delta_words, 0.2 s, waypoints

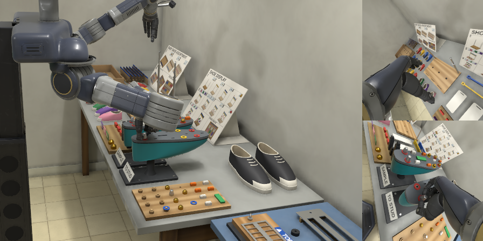R -100 599 1471, 2 100 4, 43 -4 90, 10, tips 18 29 107, 18 63 108, 7 45 63, -10 43 56, -22 42 51. L -116 325 2090, 0 100 0, -1 0 -100, 96, tips 15 12 123, 21 -106 124, 4 -106 125, -13 -107 122, -28 -104 102. Base. Camera 753, 2 33 94, 100 -6 0

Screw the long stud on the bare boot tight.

R right 0 ccw 19 open 2t500499500i500502500m500499503r500499502l500499502 L right 0 tipaway 0 B500500500
